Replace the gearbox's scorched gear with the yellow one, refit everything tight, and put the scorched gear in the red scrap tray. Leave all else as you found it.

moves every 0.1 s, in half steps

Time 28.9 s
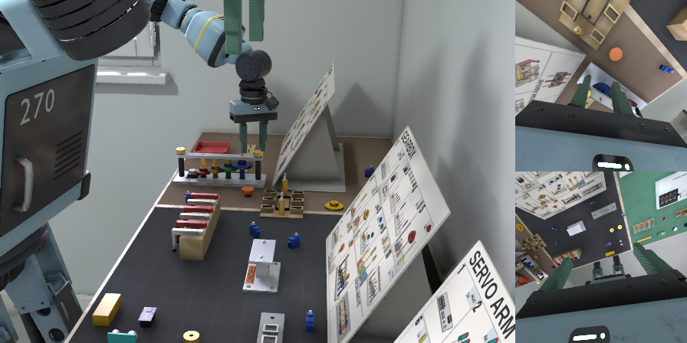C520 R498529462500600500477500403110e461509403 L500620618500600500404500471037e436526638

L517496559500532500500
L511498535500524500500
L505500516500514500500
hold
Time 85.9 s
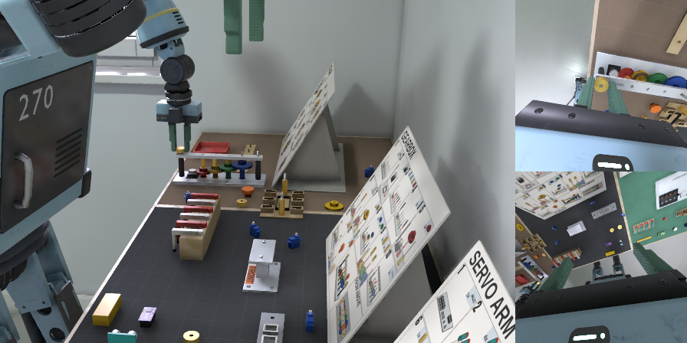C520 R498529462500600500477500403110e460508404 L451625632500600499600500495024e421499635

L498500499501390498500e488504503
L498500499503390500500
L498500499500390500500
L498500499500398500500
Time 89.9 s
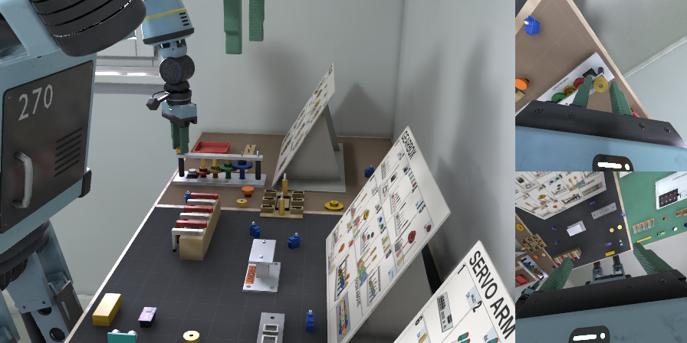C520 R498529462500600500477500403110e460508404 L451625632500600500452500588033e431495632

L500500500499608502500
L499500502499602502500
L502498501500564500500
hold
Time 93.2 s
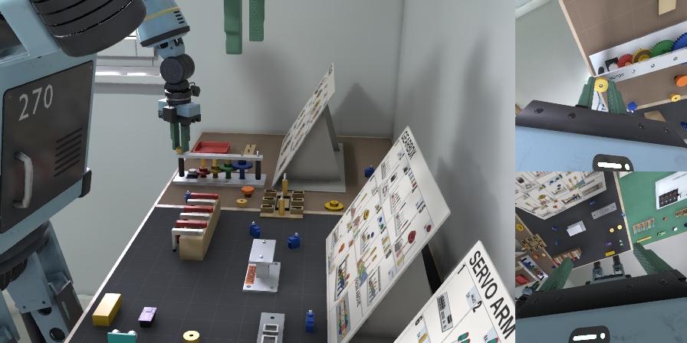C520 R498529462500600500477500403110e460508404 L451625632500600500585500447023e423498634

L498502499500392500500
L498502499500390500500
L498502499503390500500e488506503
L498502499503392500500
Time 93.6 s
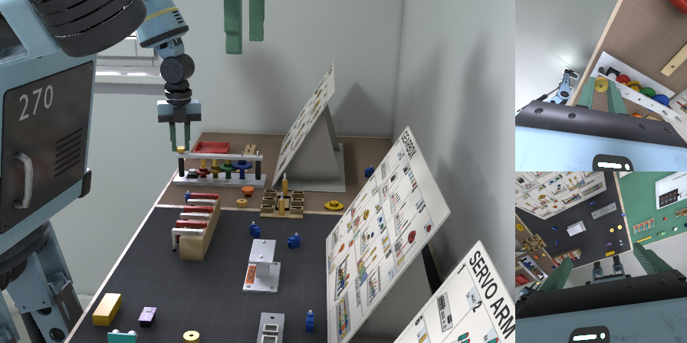C520 R498529462500600500477500403110e460508404 L451625632500600500599500516023e420499635

L498502499500392500500
L498502499500398500500
L498502499501436498500
hold
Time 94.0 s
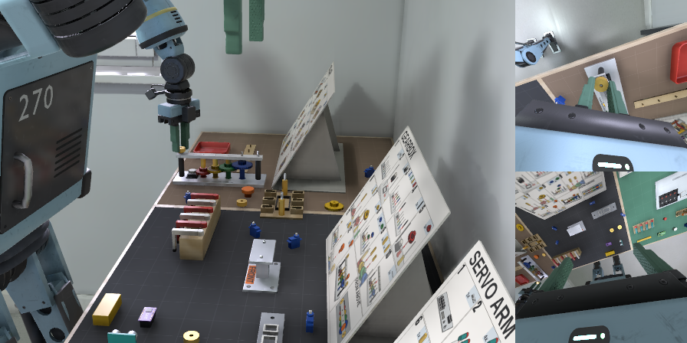C520 R498529462500600500477500403110e460508404 L451625632500600500559500581023e419499635

L498502499500498500500
hold
hold
L498502499500500500515
L498502499500500500511
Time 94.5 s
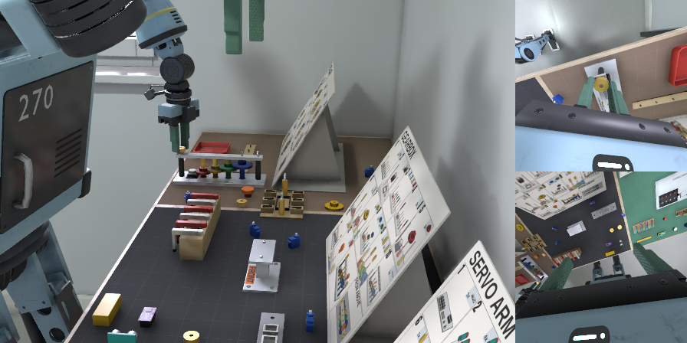C520 R498529462500600500477500403110e460508404 L450625632500600500557500582033e419499635

hold
hold
L500498500500508500500
L500498500500546500500
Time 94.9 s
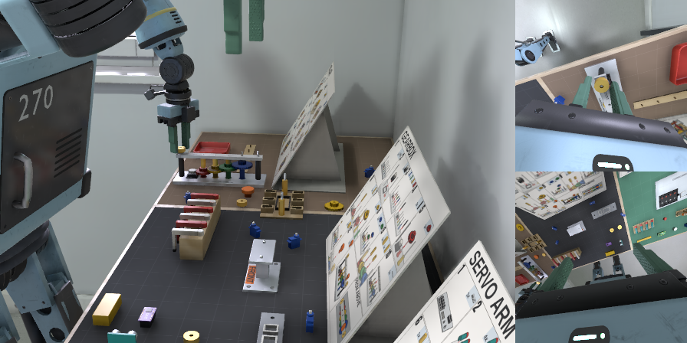C520 R498529462500600500477500403110e460508404 L450625632500600500563500578034e419499635

L502500501500588500500
L502500501499606502500
L500500500499608502500e506498499
L500500500499608502500
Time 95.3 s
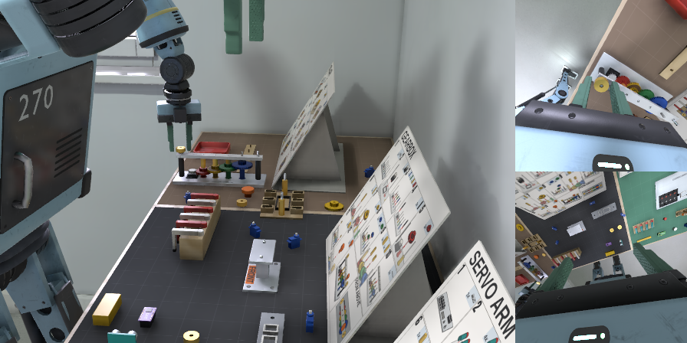C520 R498529462500600500477500403110e460508404 L451625632500600500599500510034e421499635

L500500500500608500500
L500500500500608500500
L500500500499608502500
L500500500499608502500
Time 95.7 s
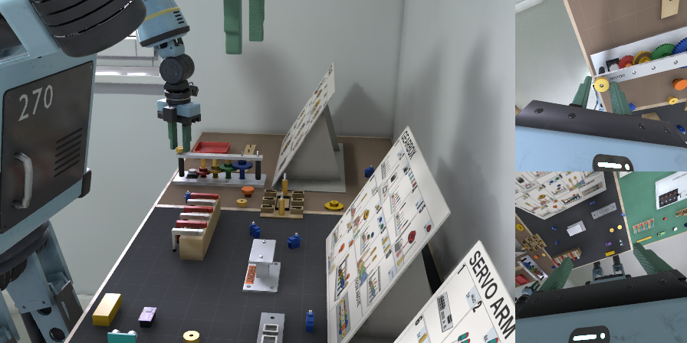C520 R498529462500600500477500403110e460508404 L451625632500600500576500435034e423498634

L500500500499610502500e503500500
L500500500499610502500
L500500500500608500500
L500500500500608500500
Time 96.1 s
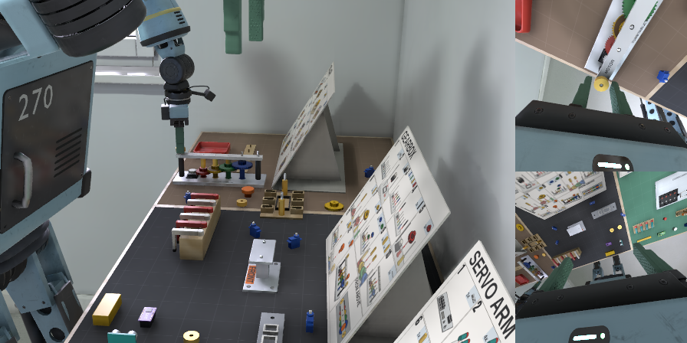C520 R498529462500600500477500403110e460508404 L450625632500600500503500400034e425497634

L500500500499608502500
L500500500499608502500
L500500500500610500500
L502500501500610500500e504498498
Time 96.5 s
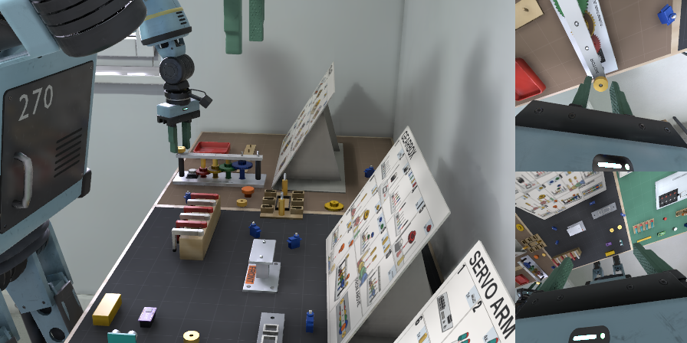C520 R498529462500600500477500403110e460508404 L450625632500600500429500430034e427496633

L502500501499608502500
L500500500499608502500
L500500500500608500500
L500500500500608500500
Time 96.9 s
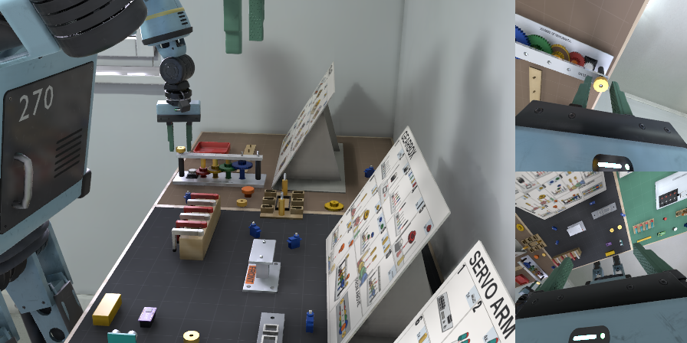C520 R498529462500600500477500403110e460508404 L451625632500600500400500504034e429496632

L500500500500610500500
L500500500499610502500
L500500500499608502500
L502500501500608500500
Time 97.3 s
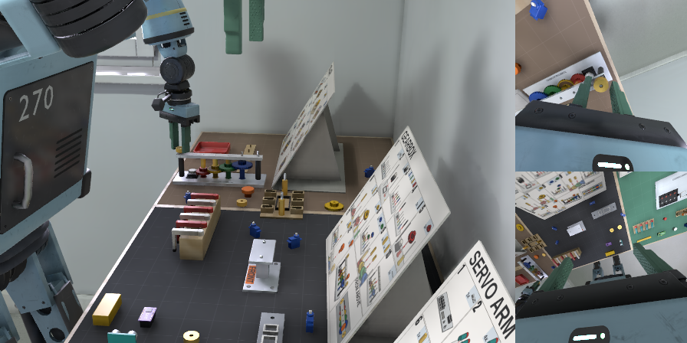C520 R498529462500600500477500403110e460508404 L451625632500600500435500576034e431495632

L500500500500608500500e500498500
L500498500499608502500
L500500500499602502500
L499500502500564500500
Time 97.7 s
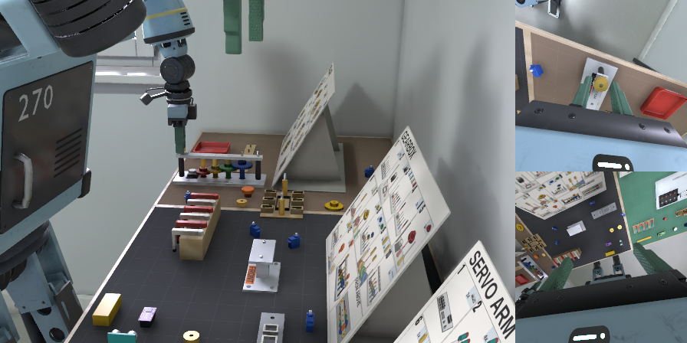C520 R498529462500600500477500403110e460508404 L451625632500600500506500600034e432495631

hold
L500500500
hold
L500500500500500500479
hold
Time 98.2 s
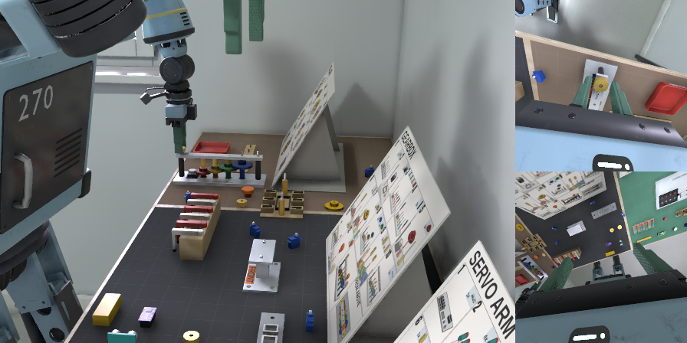C520 R498529462500600500477500403110e460508404 L451625632500600500509500600027e432495631

hold
hold
L500500500500492500500
L500500500500454500500
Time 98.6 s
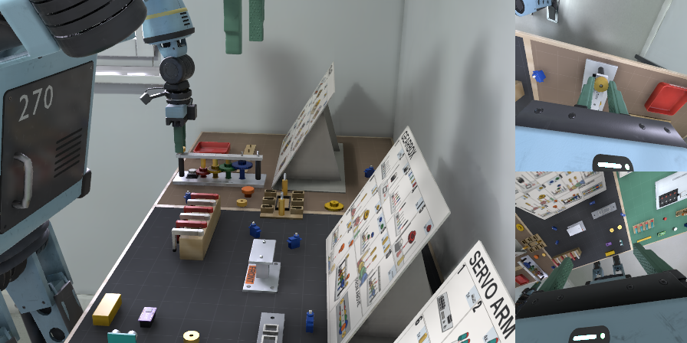C520 R498529462500600500477500403110e460508404 L451625632500600500507500600024e432495631

L500500500500414500500
L500500500501396498500
L500500500501392498500
L500500500500390500500e486504505
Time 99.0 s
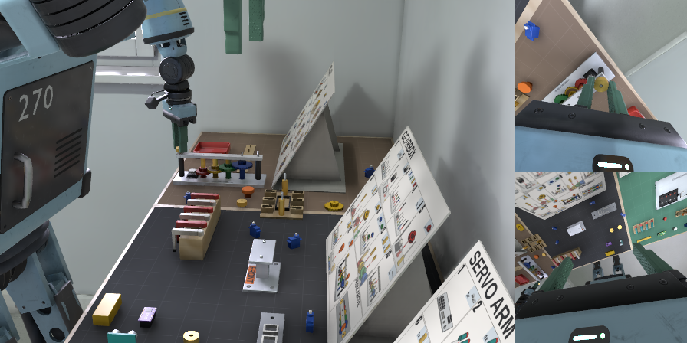C520 R498529462500600500477500403110e460508404 L451625632500600500439500579024e432495631

L500500500500392500500
L500500500501392498500
L500500500501392498500
L499500502500392500500
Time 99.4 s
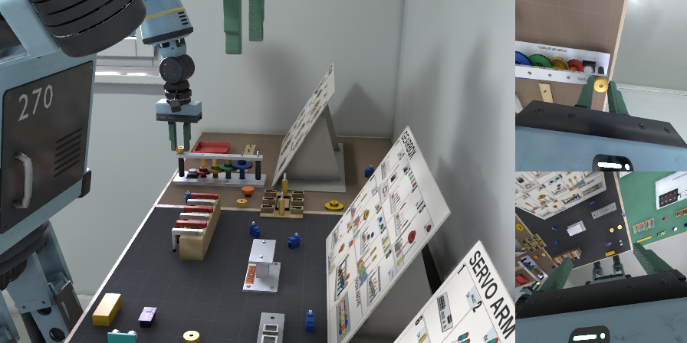C520 R498529462500600500477500403110e460508404 L451625632500600500401500510024e430495632

L499500502500390500500e488504503
L499500502501390498500
L499500502501392498500
L499500502500392500500
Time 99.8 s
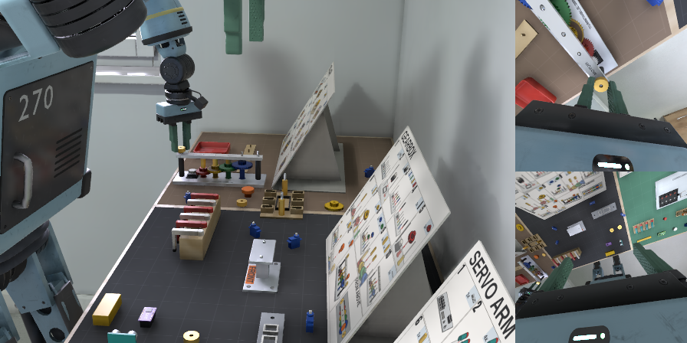C520 R498529462500600500477500403110e460508404 L451625632500600500425500434024e428496633

L499500502500392500500e488504503
L499500502501392498500
L497500500501392498500
L497500500503390500500
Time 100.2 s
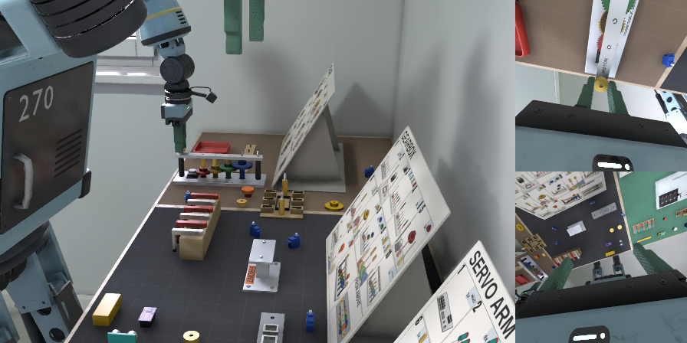C520 R498529462500600500477500403110e460508404 L451625632500600499498499400024e426497633

L497500500502392501500
L497500500500392500500e486506505
L498500499500392500500
L498500499500392500500
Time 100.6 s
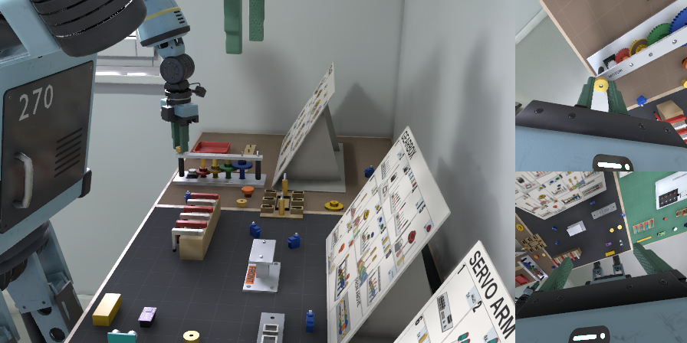C520 R498529462500600500477500403110e460508404 L451625632500600500571500430024e423497634

L498500499500390500500
L498500499502390501500e489504502
L498500499502392501500
L498500499501392498500
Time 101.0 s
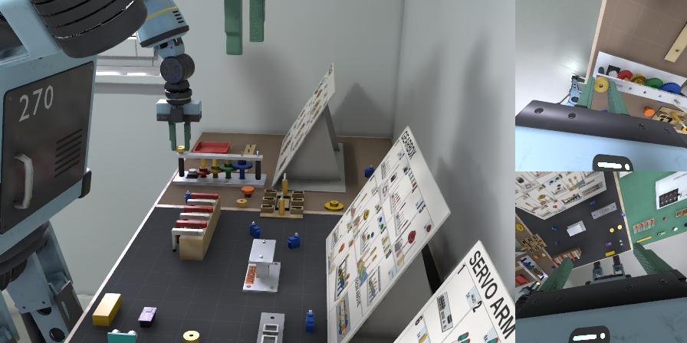C520 R498529462500600500477500403110e460508404 L451625632500600500600500505024e422498634

L498500499501392498500
L500500500500392500500
L500500500500398500500e488506503
L500498500500436500500
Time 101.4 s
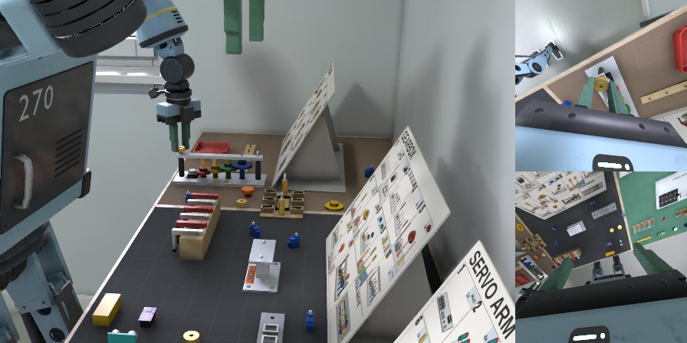C520 R498529462500600500477500403110e460508404 L451625632500600500566500575024e420499635

L500496500500478500500
L500496500
hold
hold
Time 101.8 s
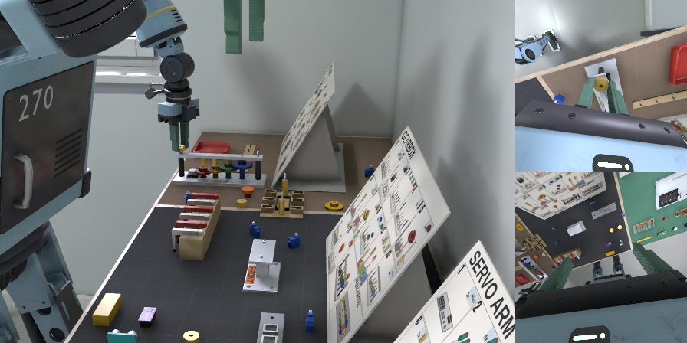C520 R498529462500600500477500403110e460508404 L451624632500600500558500581024e419499635

hold
L500486500
L499474502500502500500
L502470511500510500500
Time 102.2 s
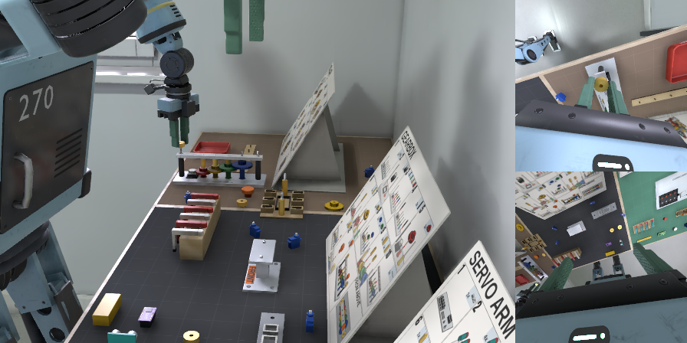C520 R498529462500600500477500403110e460508404 L450621633500600500560500580024e418496634

L505474528500520500500
L507484555500528500500
L508496577498534499500
L512508593498538499500
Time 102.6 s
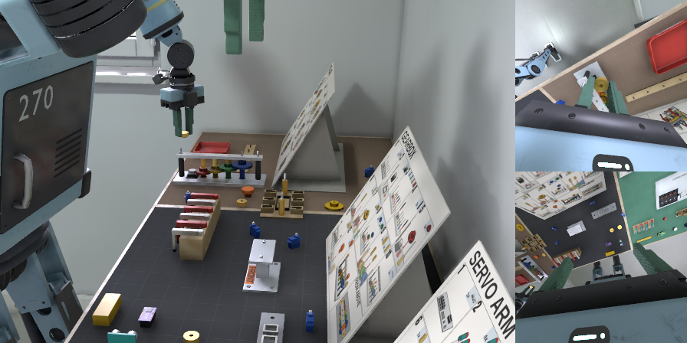C520 R498529462500600500477500403110e460508404 L452618646500600500576500565024e414496634

L513518595500538500500
L509544583502538501500
L508568567502538501500
L508582550500534500500
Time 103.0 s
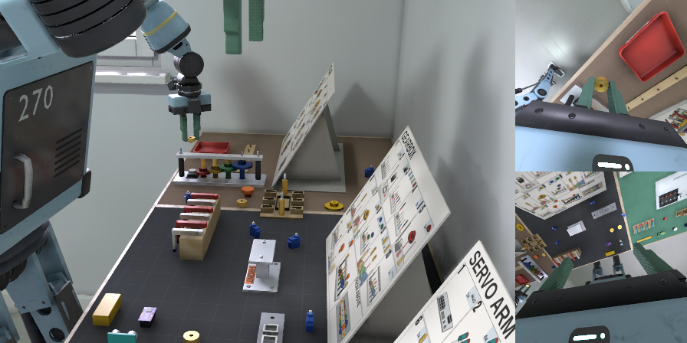C520 R498529462500600500477500403110e460508403 L455629663500600499591501542024e415510639

L504584535501526498500
L502570518503514500500
L500550507
L499534502
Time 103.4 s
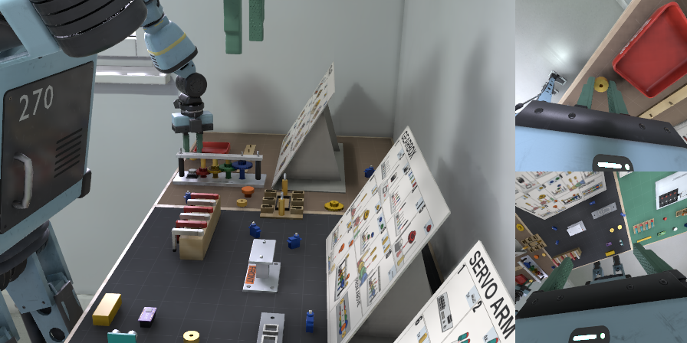C520 R498529462500600500477500403110e460508404 L455643667500600500594500534024e422522640

L500522500
hold
hold
hold
L498502499500502500515
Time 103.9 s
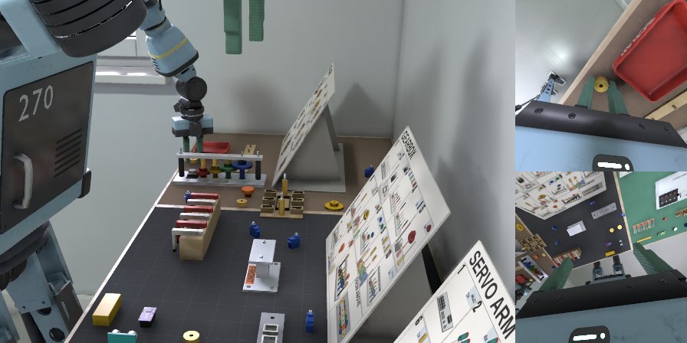C520 R498529462500600500477500403110e460508404 L455645667500600500594500534024e424524640

L498502499500502500513
hold
hold
L500494500500504500500
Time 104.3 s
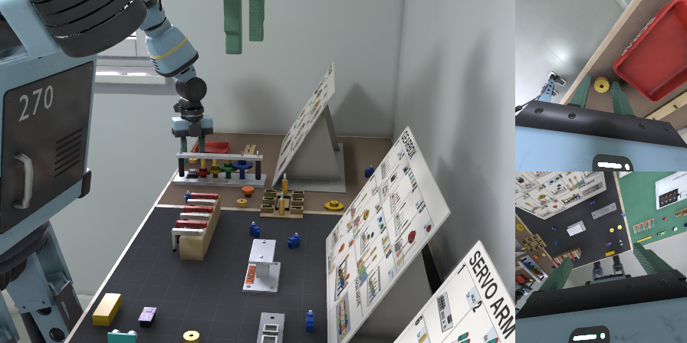C520 R498529462500600500477500403110e460508404 L455645667500600500595500532037e424524640

L500482500500514500500
L502462497500524500500
L506440492500532500500
L512426477499536502497
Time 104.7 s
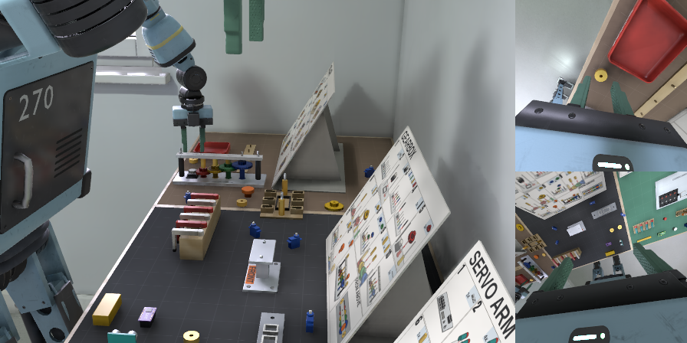C520 R498529462500600500477500403110e460508404 L456637666500600500599500517037e419519640

L524424456499538502507e460454494
L534434439498538499500
L543450427498536499500
L546470420499538502500
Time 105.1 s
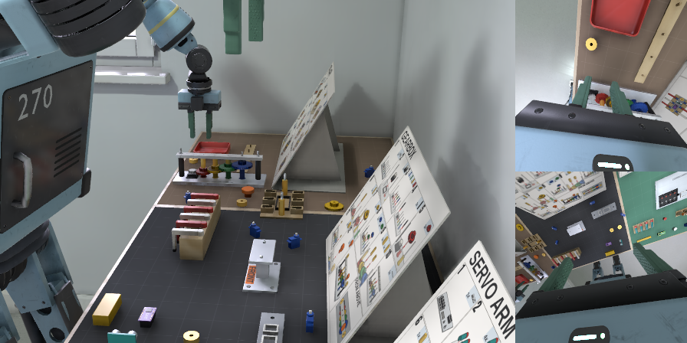C520 R498529462500600500477500403110e460508404 L464622651500600500599500484034e413510639

L551486416499538502500
L550496417500538500500
L546500422500538500500
L536500437500534500500
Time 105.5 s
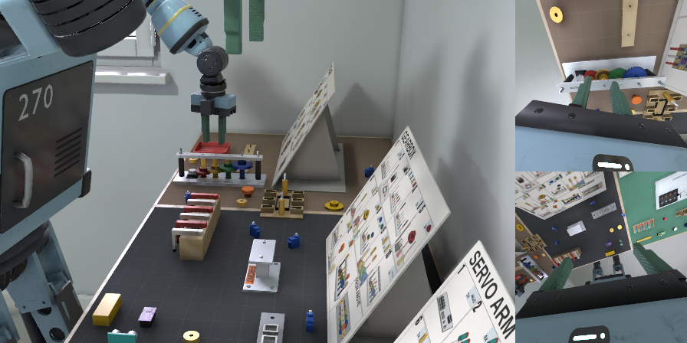C520 R498529462500600500477500403110e460508404 L474621634500600501590500457034e418511639

L524500460498528499500
L512500479497540500500
L504502491499568502500
L501502498500590500500
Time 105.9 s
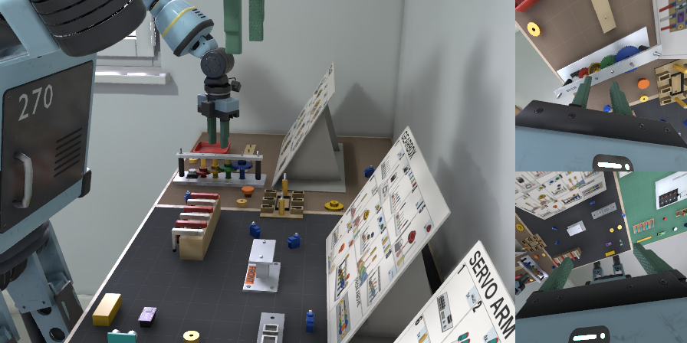C520 R498529462500600500477500403110e460508404 L476621629500600500565500424034e421513639

L500500500498598499500e494504501
L500500500499598502500
L500500500500598500500
L500500500500576500500
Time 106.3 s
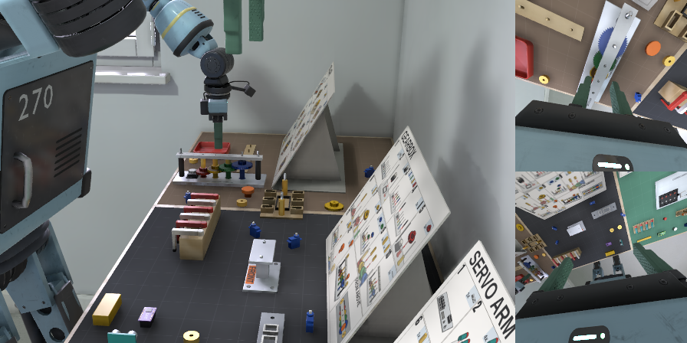C520 R498529462500600500477500403110e460508404 L476621629500600500498500400034e421513639

L500500500500536500500
L500500500
hold
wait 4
L502508501
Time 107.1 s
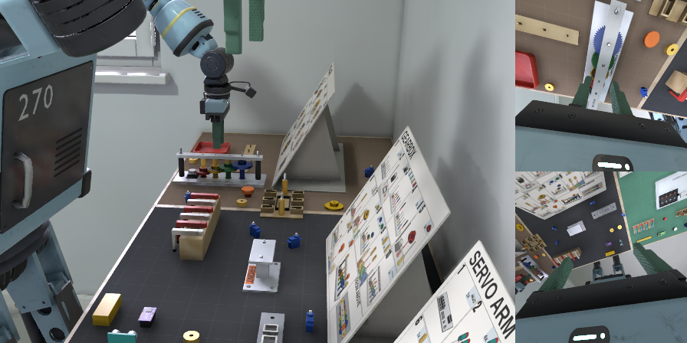C520 R498529462500600500477500403110e460508404 L476621629500600500490500401034e421513639

L502516501
L502526501
L500532503
L499530502
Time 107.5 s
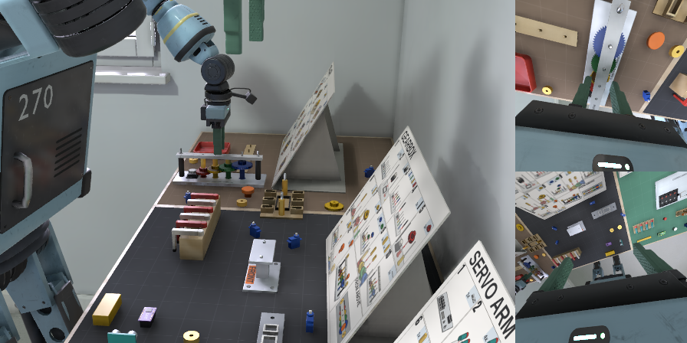C520 R498529462500600500477500403110e460508404 L477626630500600500490500401034e423516639

L500520500
L500510500
hold
hold
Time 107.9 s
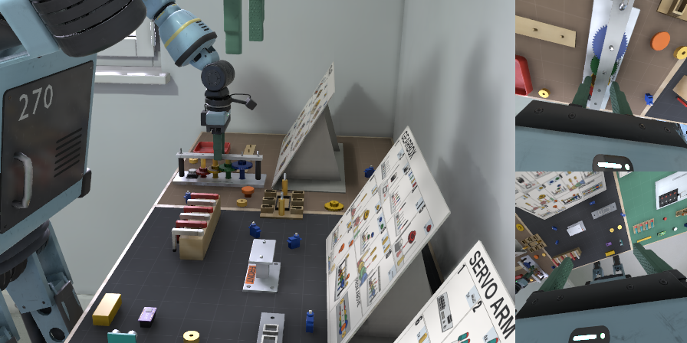C520 R498529462500600500477500403110e460508404 L477629630500600500490500401034e425517639

L500500500500500500476
hold
hold
hold
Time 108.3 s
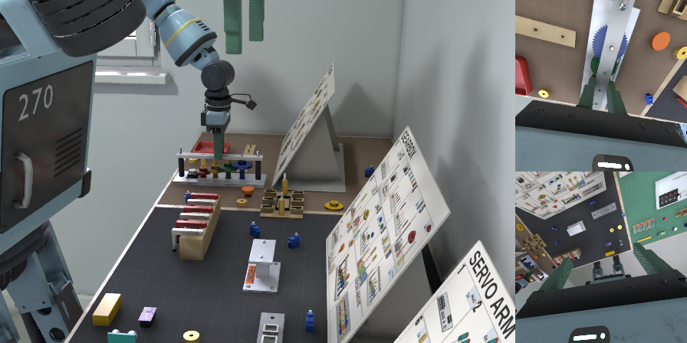C520 R498529462500600500477500403110e460508404 L477629630500600500490500401021e425517639

L500498500
L500494500
L500486500
L500472500
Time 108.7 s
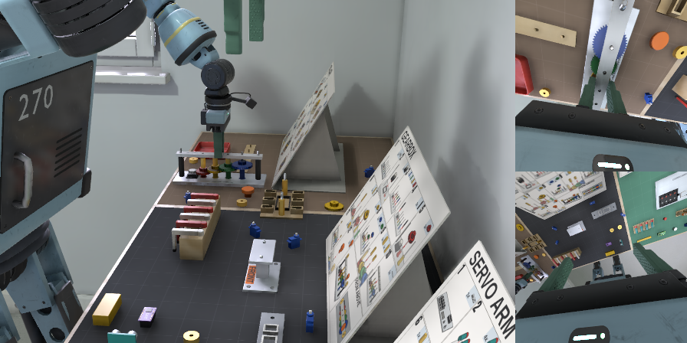C520 R498529462500600500477500403110e460508404 L477627630500600500490500401021e424516639

L500464500
L500468500
L500478500
L500488500
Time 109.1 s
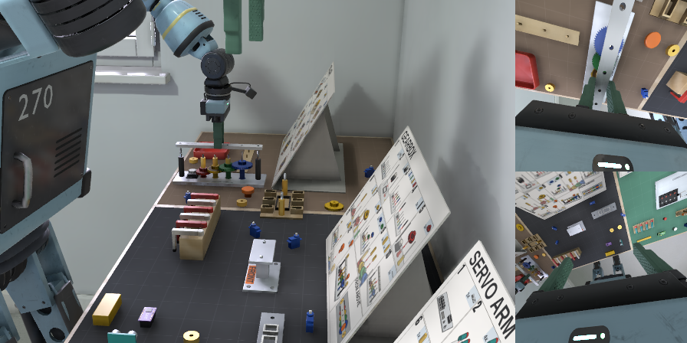C520 R498529462500600500477500403110e460508404 L477621630500600500490500401021e421513639

hold
L500498500
hold
hold
hold
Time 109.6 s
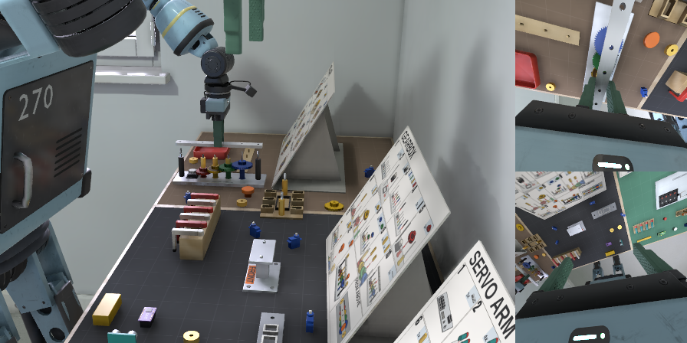C520 R498529462500600500477500403110e460508404 L477620630500600500490500401021e421512639

L507498490
L515492476
L528486454
L542480434
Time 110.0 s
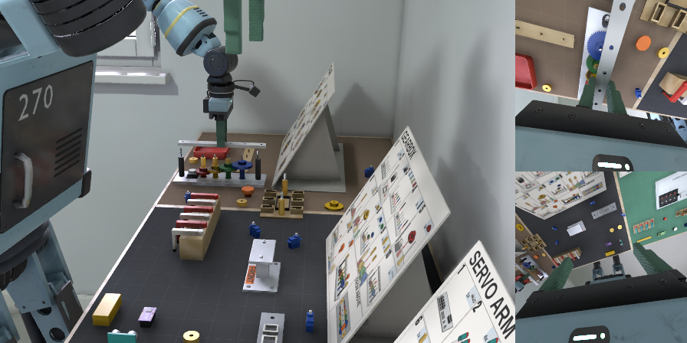C520 R498529462500600500477500403110e460508404 L480619625500600500490500401021e423514639

L550478420
L554476415
L555480414
L557486411
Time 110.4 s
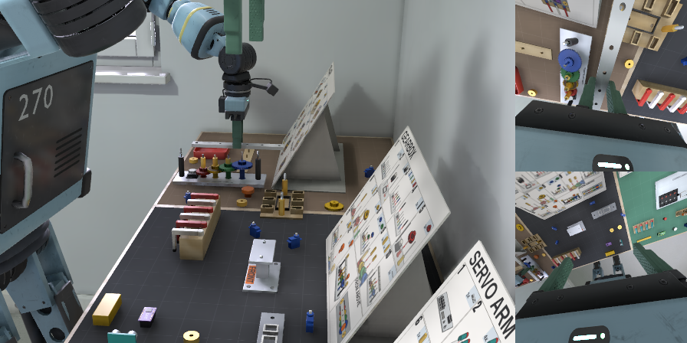C520 R498529462500600500477500403110e460508404 L491614606500600500490500401021e431522639

L557494411
L557498411
L556504409
L556508409e577564462
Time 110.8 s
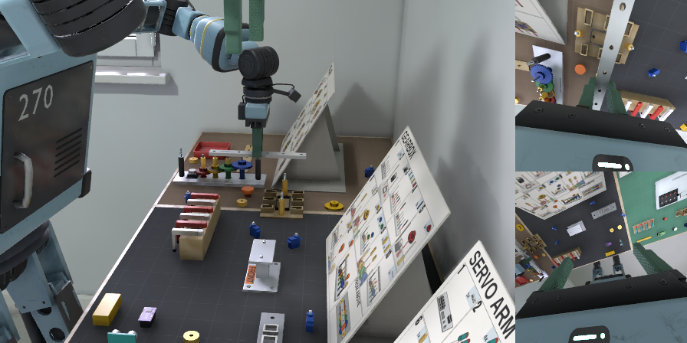C520 R498529462500600500477500403110e460508404 L503613587500600500490500400021e446538634

L556514412
L556520412
L552526414
L550532420
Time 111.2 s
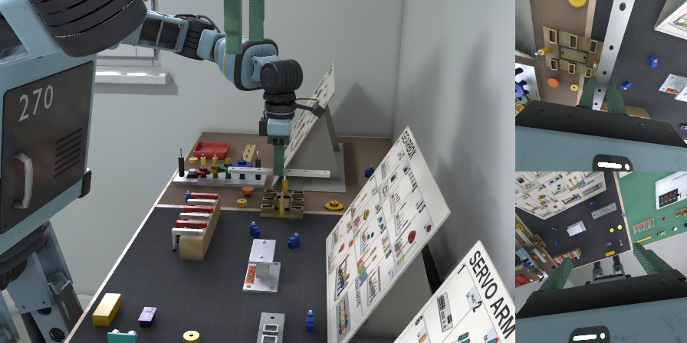C520 R498529462500600500477500403110e460508404 L515618567500600500490500400021e463550623

L539548439
L524568460
L510586483
L502592497
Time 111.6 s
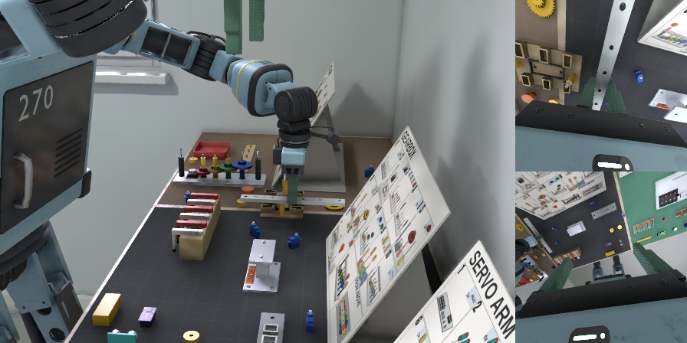C520 R498529462500600500477500403110e460508404 L522632557500600500490500400021e470560613

L499578502
L498556503e501516488
L499534502
L499522502
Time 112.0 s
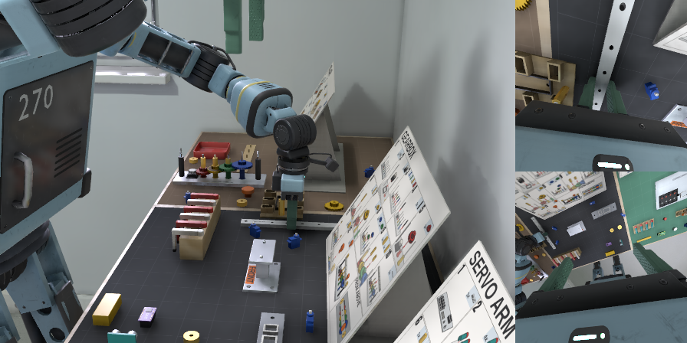C520 R498529462500600500477500403110e460508404 L522645558500600500490500400021e470565610

hold
hold
hold
hold
L499502502
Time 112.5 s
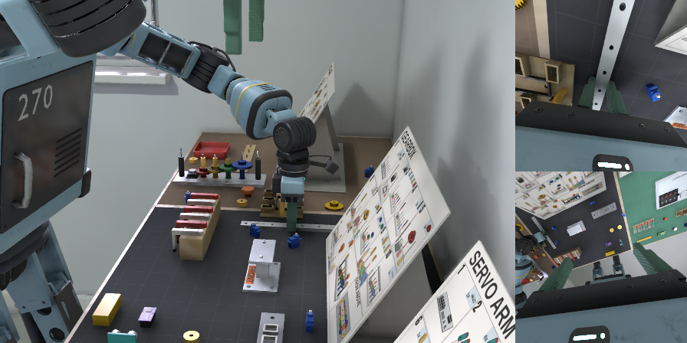C520 R498529462500600500477500403110e460508404 L522645557500600499490499400021e470565609

L499502502502500501514
L500500500502500501513
hold
hold
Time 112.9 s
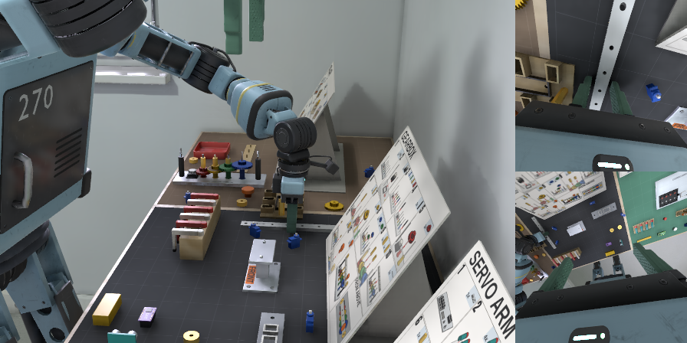C520 R498529462500600500477500403110e460508404 L522646558500600500490500400034e470565609

L500498500
L499488502
L500470500
L500444500
